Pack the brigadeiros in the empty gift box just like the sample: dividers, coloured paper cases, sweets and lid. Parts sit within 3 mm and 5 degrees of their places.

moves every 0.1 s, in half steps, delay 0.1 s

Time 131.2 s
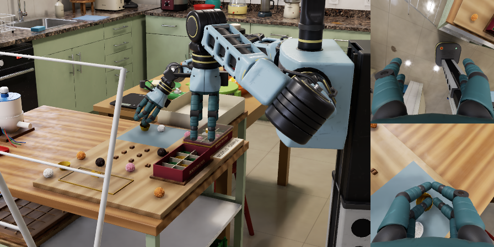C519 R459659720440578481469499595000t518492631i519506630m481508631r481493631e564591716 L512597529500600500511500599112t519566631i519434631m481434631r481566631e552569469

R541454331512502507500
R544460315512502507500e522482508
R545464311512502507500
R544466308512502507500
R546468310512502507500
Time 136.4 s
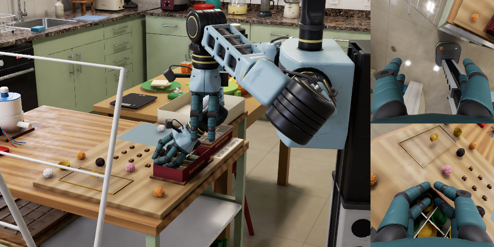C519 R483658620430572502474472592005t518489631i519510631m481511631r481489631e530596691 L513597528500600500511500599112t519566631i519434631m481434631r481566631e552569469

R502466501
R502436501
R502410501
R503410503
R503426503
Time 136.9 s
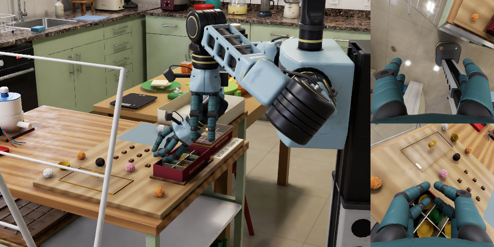C519 R483650620430572502474472593005t518489631i519511631m481511631r481489631e530592692 L512597528500600500511500599112t519566631i519434631m481434631r481566631e552569469

R503454503
hold
hold
hold
hold
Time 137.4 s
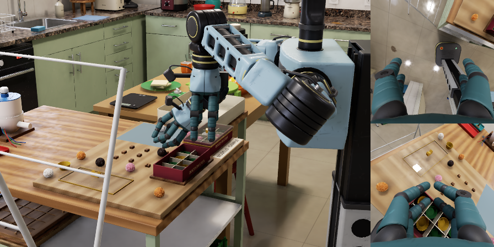C519 R483641620430572502474472592005t518489631i519511631m481511631r481489631e531588694 L513597528500600500511500599112t519566631i519434631m481434631r481566631e552569469

B500500501
B500500509
B500500525
B500500543
B500500556
B500500564
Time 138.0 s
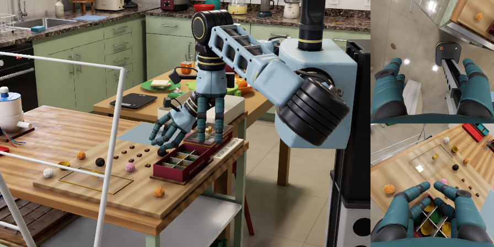C519 R481641613430572498468472591005t518489631i519511631m481511631r481489631e524588689 L517597523500600500504500600112t519566631i519434631m481434631r481566631e560569466

B500500567
B500500564
B500500554
B500500540
B500500524
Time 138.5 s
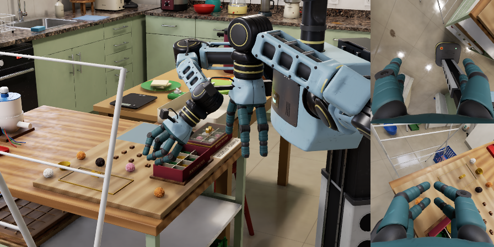C519 R479641586433572482448472581005t518489631i519511631m481511631r481489631e503588670 L534597507500600500481500598112t519566631i519434631m481434631r481566631e589569462

R500500503
hold
hold
hold
hold
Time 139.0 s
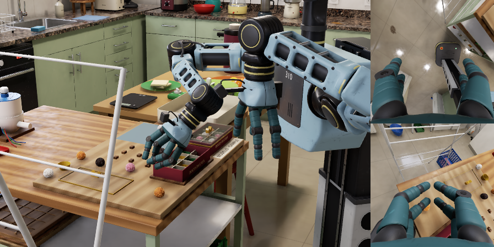C519 R479641581434572479445472579005t518489631i519511631m481511631r481489631e500588666 L538597505500600500477500597112t519566631i519434631m481434631r481566631e595569462

R492492509500504500500t500497500i500503500m500503500r500497500
R479486519498510499500
R448486540495520496500i500503500r500498500
R419492560492532494500
R392502580489542494500
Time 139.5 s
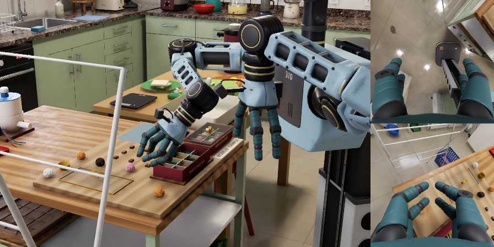C519 R475639584433572482450474582011t518486631i519513631m481513631r481486631e500587668 L538597504500600500477500597112t519566631i519434631m481434631r481566631e595569461

R377510593489550494500
R367514601488554495500
R363518602487556494500
R362518604485556496500
R361520605485556496500
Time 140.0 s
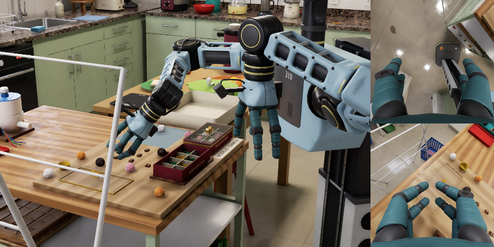C519 R449642602434575500479483596012t518486631i519514631m481514631r481486631e504588676 L538597505500600500477500597112t519566631i519434631m481434631r481566631e595569461

R361520605486556499500
R359518604486556501500e486508473
R360520603486556501500e482508462
R362522601486556501500
R367528598486554504500
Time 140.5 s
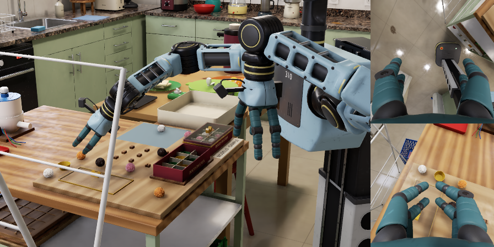C519 R421646623439577517517492598012t518486631i519514631m481514631r481486631e503590674 L538597505500600500477500597112t519566631i519434631m481434631r481566631e595569461

R378534591486548504500
R409536570491538505500
R442536548495524503500
R471524525497514503500
R488514511
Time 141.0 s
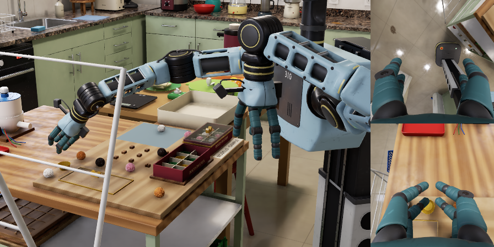C519 R401653638444578527543499590012t518486631i519514631m481514631r481486631e498594660 L538597505500600500477500597112t519566631i519434631m481434631r481566631e595569461

R497504503500502503500
hold
hold
hold
hold
hold
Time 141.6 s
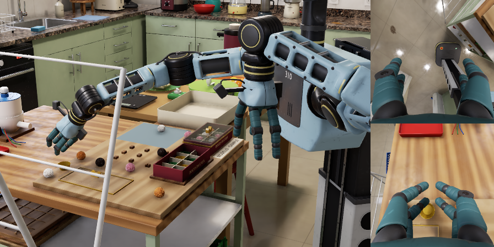C519 R400654639444578528545500589012t518486631i519514631m481514631r481486631e498595658 L538597505500600500477500597112t519566631i519434631m481434631r481566631e595569461

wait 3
R503498500
hold
hold
R511504499
R521512497
R532526493
R538538492
R531542494
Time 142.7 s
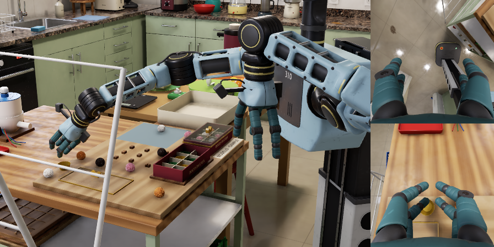C519 R403656638444578528545500589012t518486631i519514631m481514631r481486631e499596660 L538597505500600500477500597112t519566631i519434631m481434631r481566631e595569461

R520540498
R510526498
hold
hold
hold
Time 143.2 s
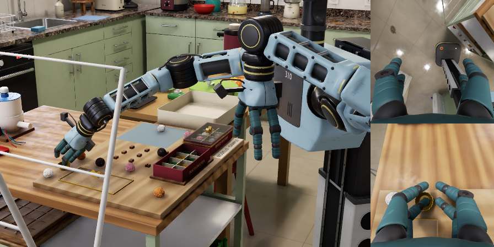C519 R406663637444578528545500589012t518486631i519514631m481514631r481486631e499598661 L538597505500600500477500597112t519566631i519434631m481434631r481566631e595569461

hold
Rt500505500i500495500m500495500r500505500
hold
Rt500505500i500495500m500495500r500505500
Rt500506500i500494500m500495500r500505500
Rt500505500i500495500m500495500r500505500
Rt500502499i500497499m500498499r500502499
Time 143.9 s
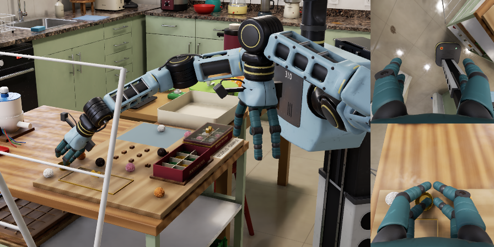C519 R406663637444578528545500589001t518492631i519509631m481509631r481491631e499599661 L538597505500600500477500597112t519566631i519434631m481434631r481566631e595569461

Ri500498498m500497498r500503498
hold
hold
Ri500498499
R502490501
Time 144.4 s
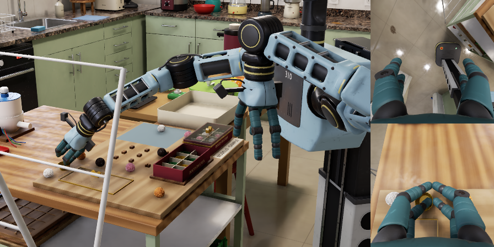C519 R406663637444578528545500589000t518493631i519507630m481508631r481492631e499599661 L538597505500600500477500597112t519566631i519434631m481434631r481566631e595569461

R502474501
R519452503500512500500
R551430504504532498500
R591424506505558497500
R630434506508582494500
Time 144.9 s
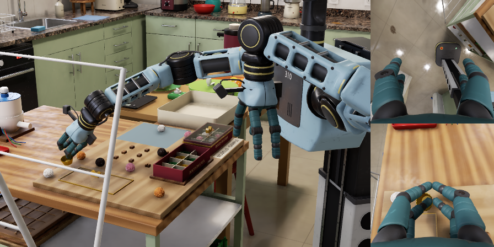C519 R410655637447578534552499585000t518493631i519507630m481507630r481492631e500596663 L538597505500600500477500597112t519566631i519434631m481434631r481566631e595569461

R656450510509600492500
R672464512512610489500
R676472513510616488500e494486485
R680476514510618485500e493468489
R679476516508618484500e496440502
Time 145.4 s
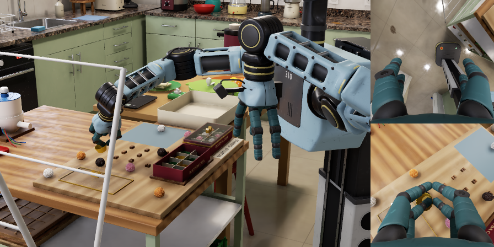C519 R441647639484578561594493534000t518493631i519507630m481507630r481492631e499593664 L538597504500600500477500597112t519566631i519434631m481434631r481566631e595569461

R681476517507618482500e503428518 Le500498500
R681476520503620481500e515432541
R680476521500620482500e529438565
R681478523497620482500e549454595
R682482521494620482500e569476617
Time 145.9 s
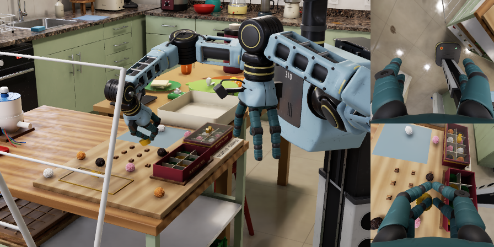C519 R477643642538576552589483458000t518493631i519507630m481507630r481492631e501581670 L538597504500600500477500597112t519566631i519434631m481434631r481566631e595569461

R682490521493618484500e594500635
R676506519490614484500
R648520516490596487500
R605534509492568491500
R561534504495540493500
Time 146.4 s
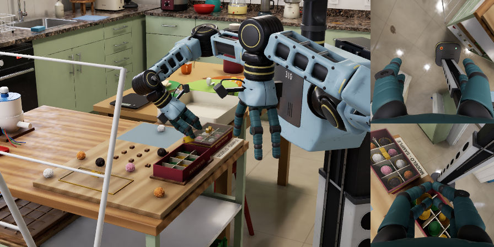C519 R510644646568573507538474411000t518493631i519507630m481507630r481492631e519580695 L538597505500600500477500597112t519566631i519434631m481434631r481566631e595569462

R528526500498520496500
hold
R506504499
hold
hold
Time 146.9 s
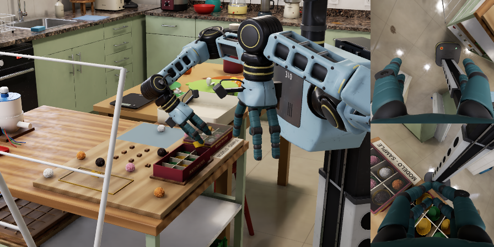C519 R516648645570572498526472407000t518493631i519507630m481507630r481492631e526583700 L538597505500600500477500597112t519566631i519434631m481434631r481566631e595569462

hold
hold
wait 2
R500506497
R499514494
R499530494
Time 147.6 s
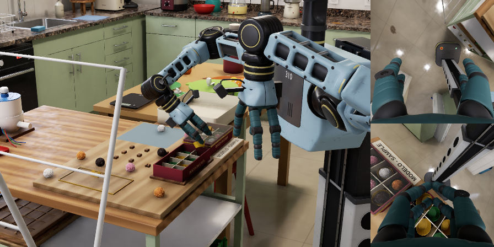C519 R516648645570572498526472408000t518493631i519507630m481507630r481492631e526583700 L538597505500600500477500597112t519566631i519434631m481434631r481566631e595569462

R501542496
R501546498
R503542503
R503532505
R502524507
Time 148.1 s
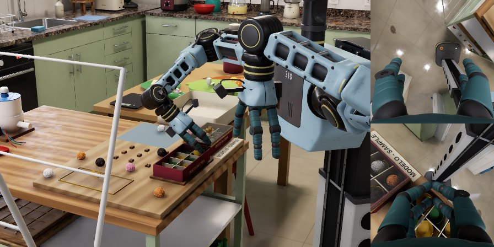C519 R515656645570572498526472408000t518493631i519507630m481507630r481492631e523585698 L538597505500600500477500597112t519566631i519434631m481434631r481566631e595569462

R502514507
hold
hold
hold
hold
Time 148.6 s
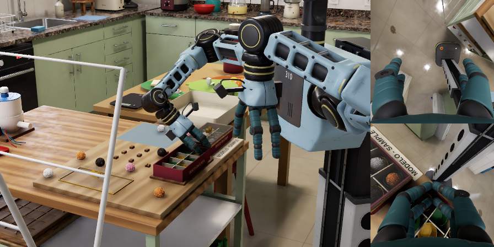C519 R516658646570572498526472407000t518493631i519507630m481507630r481492631e523585698 L538597505500600500477500597112t519566631i519434631m481434631r481566631e595569462

Rm500498499r500502499
Rt500499500i500501500m500501500r500499500
Rt500497500i500503500m500503500r500497500
Rt500496501i500504501m500503501
Rt500497500r500497500
hold
Ri500501500m500501500
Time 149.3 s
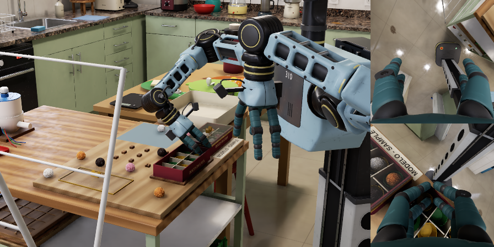C519 R516658646570572498526472407004t518489631i519510631m481510631r481490631e523585698 L538597505500600500477500597112t519566631i519434631m481434631r481566631e595569462

hold
R503492500
R502478501
R491456498502510504500
R475430495505524512500
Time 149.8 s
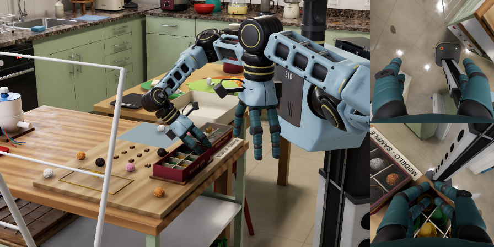C519 R516657646569572498526472407006t518489631i519511631m481511631r481489631e524585699 L538597505500600500477500597112t519566631i519434631m481434631r481566631e595569462

R448414488514548524500
R417408481523574538500
R397412474533592545500
R386420471540598546500
R398434473538586539500
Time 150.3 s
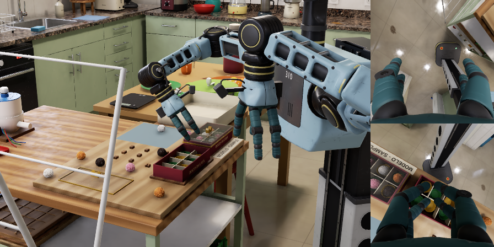C519 R504642643553584485497485401006t518489631i519511631m481511631r481488631e529582702 L538597505500600500477500597112t519566631i519434631m481434631r481566631e595569462

R423450477531566528500
R450466485522544518500
hold
R490492497
hold
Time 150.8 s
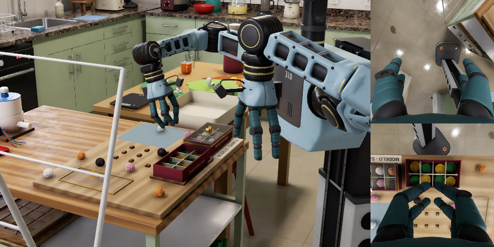C519 R488633639529595486456500410006t518489631i519511631m481511631r481488631e527578700 L538597505500600500477500597112t519566631i519434631m481434631r481566631e595569462

hold
hold
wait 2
R501496511498490499500t500487500i500513500m500513500r500488500
R498500524496476492500t500486500i500514500m500514500r500486500
R492520550494448482500
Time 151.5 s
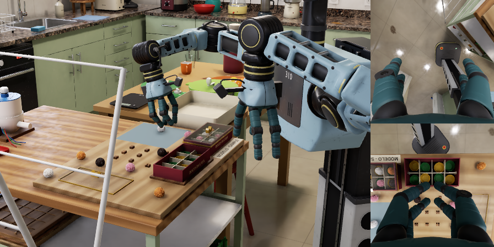C519 R487633639528595486456500410009t518487631i519513631m481513631r481487631e526578700 L538597505500600500477500597112t519566631i519434631m481434631r481566631e595569462

R487548575493422471500e466498475
R483580592497402463500i500503500m500503500
R482598600499394460500
R488596584502412466500
R494580557504438477500
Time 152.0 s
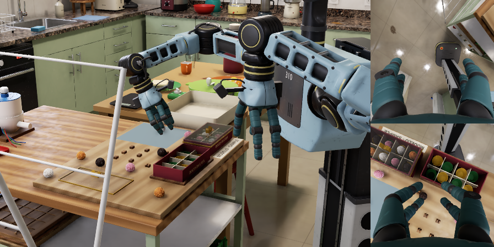C519 R485643653548588502504500400033t518475631i519525631m481525631r481475631e520579695 L538597505500600500477500597112t519566631i519434631m481434631r481566631e595569462

R500552531505466488500
R501526514
hold
hold
R502500501500498500500
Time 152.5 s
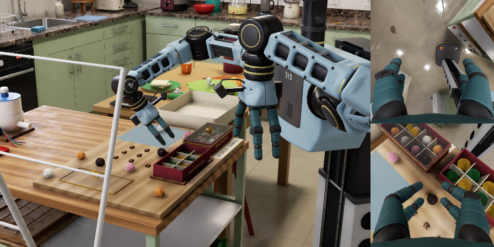C519 R484653660555582518531500405034t518475631i519525631m481525631r481475631e514582690 L538597505500600500477500597112t519566631i519434631m481434631r481566631e595569462

hold
hold
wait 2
R503508500
R503520500
R503538500
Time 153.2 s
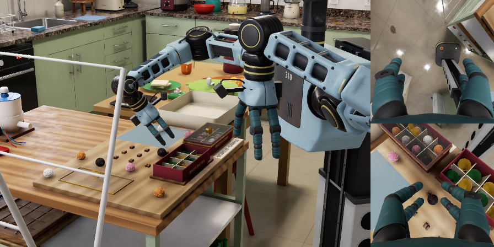C519 R484653661555582518532500405034t518475631i519525631m481525631r481475631e514582690 L538597505500600500477500597112t519566631i519434631m481434631r481566631e595569462

R503552500
R503550500
R504542501
hold
R503512500
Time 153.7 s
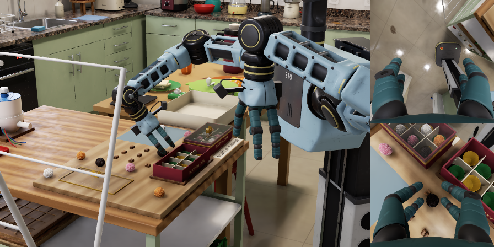C519 R484662661555581518532500405034t518475631i519525631m481525631r481475631e512585688 L538597505500600500477500597112t519566631i519434631m481434631r481566631e595569462

R503504500
hold
hold
hold
Rt500507500i500495500m500495500r500507500
hold
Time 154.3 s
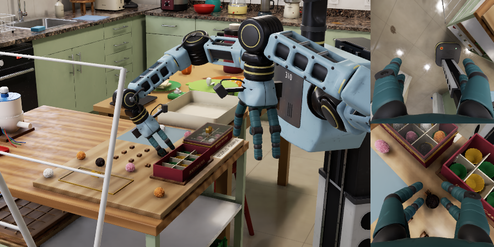C519 R484664661555582518532500405034t518475631i519525631m481525631r481475631e512585688 L538597505500600500477500597112t519566631i519434631m481434631r481566631e595569462

Ri500495500m500495500
hold
Rm500496499r500504500
Rm500494499r500506500
Rm500493499r500508500
Rm500492498r500509499
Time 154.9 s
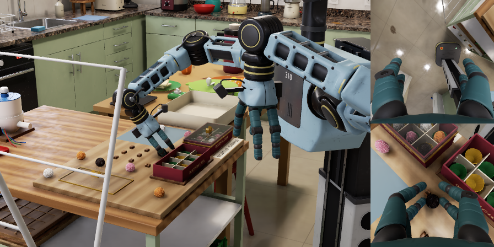C519 R484663661555582518532500405021t518482631i519520631m481521631r481480632e512585688 L538597505500600500477500597112t519566631i519434631m481434631r481566631e595569462

Rm500491498r500510498
Rm500490497r500511496
hold
hold
R503484500
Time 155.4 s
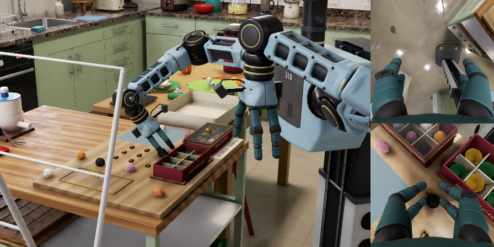C519 R484663661555582518532500405021t518482631i519520631m481521632r481482632e512585688 L538597505500600500477500597112t519566631i519434631m481434631r481566631e595569462

R507468498
R525442489
R553426477
R592422462
R620430449
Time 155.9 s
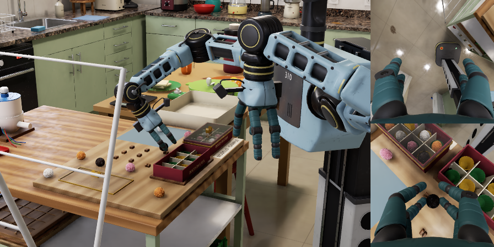C519 R487656659554582518532500405021t518482631i519520631m481521632r481482632e515583691 L538597505500600500477500597112t519566631i519434631m481434631r481566631e595569462

R635448443
R635466443e540496533
R607492456e525498520
R574510470
R541516485
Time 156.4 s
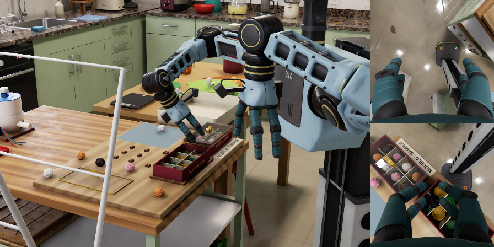C519 R511647649553582519532501405021t518482631i519520631m481521632r481482632e524581699 L538597505500600500477500597112t519566631i519434631m481434631r481566631e595569462

R521512494
hold
hold
R503500500
hold
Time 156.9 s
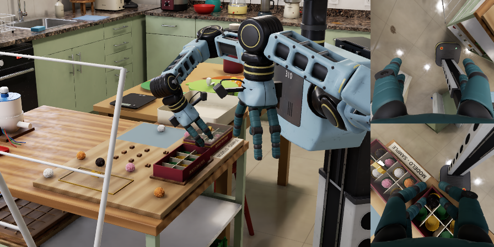C519 R516649647555582518532500405021t518482631i519520631m481521632r481482632e524582699 L538597505500600500477500597112t519566631i519434631m481434631r481566631e595569461

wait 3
R500506500
R500516500
R499530502
R500540503
R502538501
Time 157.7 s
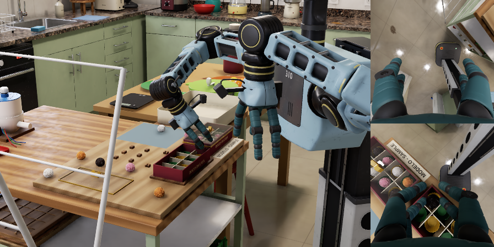C519 R515652647555582518532500405021t518482631i519520631m481521632r481482632e524582699 L538597505500600500477500597112t519566631i519434631m481434631r481566631e595569461

R502532501
hold
hold
R503502500
hold
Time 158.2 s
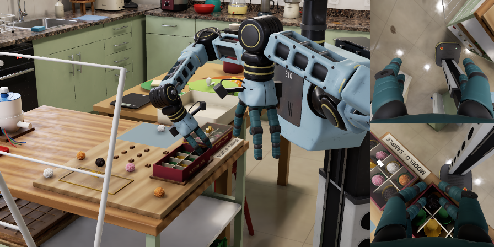C519 R515657647555582518532500405021t518482631i519520631m481521632r481482632e522584698 L538597505500600500477500597112t519566631i519434631m481434631r481566631e595569461

R503500500
hold
Rm500499499r500500499
Rm500499500r500500499
Rt500499500i500501500m500501500r500499500
Rt500496500i500504500m500503500r500498500
Rt500497500i500503500
Ri500502500
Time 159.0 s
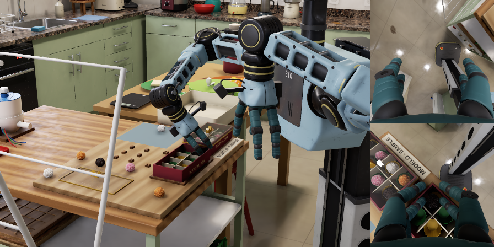C519 R515657647555582518532500405025t518480631i519521631m481522632r481479632e522584698 L538597505500600500477500597112t519566631i519434631m481434631r481566631e595569461

R502496501
R502482501m500503500
R496464499500498500500r500498500
R466450488500486500500
R425446474500470500500m500500501r500497500e442470447
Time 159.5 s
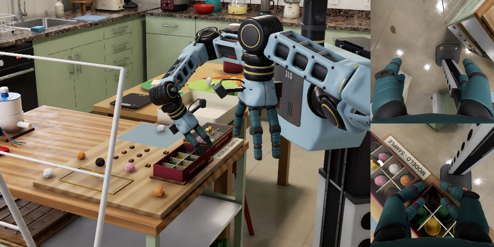C519 R515654647555582518532500405027t518479631i519522631m481525631r481478632e523583698 L538597505500600500477500597112t519566631i519434631m481434631r481566631e595569461

R381458461500450500500t500499500m500498500r500499500
R349474450500438500500
R331488443500430500500r500501499
R327498440499426502500
R330508442500426503500
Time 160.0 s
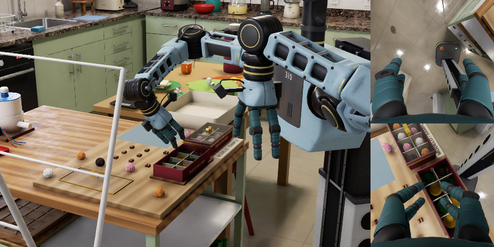C519 R489648639546581536563499422028t518478631i519522631m481524631r481477631e508579682 L537597505500600500477500597112t519566631i519434631m481434631r481566631e595569462

R340516445499430504500m500499500
R375526459500444503500
R412530471500460503500
R452524486500476503500
hold
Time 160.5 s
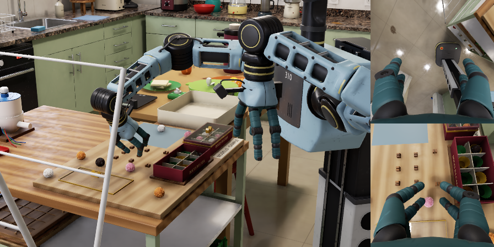C519 R462652631529581551588499452028t518478631i519522631m481523631r481477631e497582656 L538597504500600500477500597112t519566631i519434631m481434631r481566631e595569462

hold
hold
hold
hold
hold
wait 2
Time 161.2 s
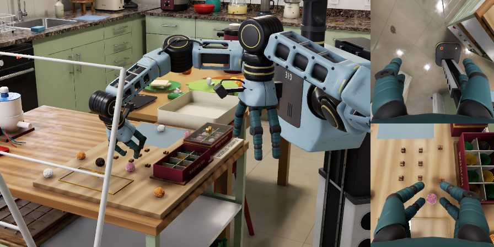C519 R460653630526582551589500455028t518478631i519522631m481523631r481477631e496583654 L538597504500600500477500597112t519566631i519434631m481434631r481566631e595569462

R502510504t500497500i500503500m500503500r500497500
R502522504
R501540506
R502552504
R502552504
R503542503
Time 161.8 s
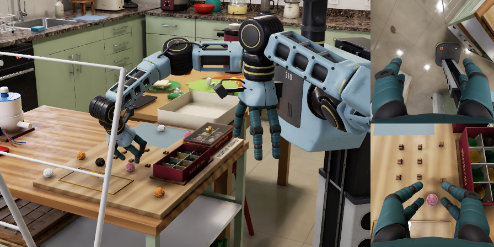C519 R460658631526582551589500455034t518475631i519525631m481525631r481475631e496585653 L538597504500600500477500597112t519566631i519434631m481434631r481566631e595569462

R502526501
hold
hold
hold
hold
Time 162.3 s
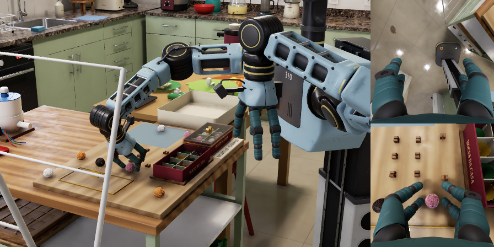C519 R460664631526582551589500455034t518475631i519525631m481525631r481475631e496588652 L538597504500600500477500597112t519566631i519434631m481434631r481566631e595569462

Rt500507500i500494500m500494500r500507500
hold
Ri500495500
hold
Rm500496499r500505500
Rm500495498r500507500
